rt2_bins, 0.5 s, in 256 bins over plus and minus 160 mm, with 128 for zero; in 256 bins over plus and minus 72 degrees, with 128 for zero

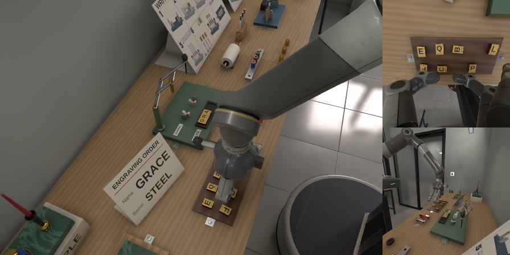R 445 370 914, 0 -2 -100, 12 -99 2, 26, tips 0 -26 158, 30 124 157, 0 24 160, -30 123 159. Camera 307 703 1597, 38 -49 -78, -84 -54 -6

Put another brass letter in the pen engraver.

0 122 134 118 128 128 130 211 128 128 128 128 128 128 128 128 128 128 128 128
